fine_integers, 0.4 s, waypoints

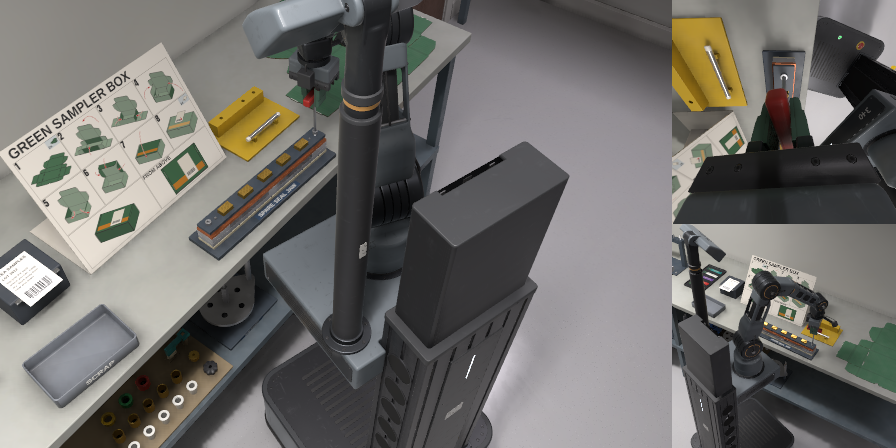R 418 -96 179, -1 0 -100, -89 -46 1, 17. Base. Camera -544 569 1168, 50 -38 -77, -59 -81 2
41832,-9577,17854,26824,-16258,-101,1720,0,0,0

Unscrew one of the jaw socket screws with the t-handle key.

41832,-9576,18243,24471,-19636,-110,89,8,0,11
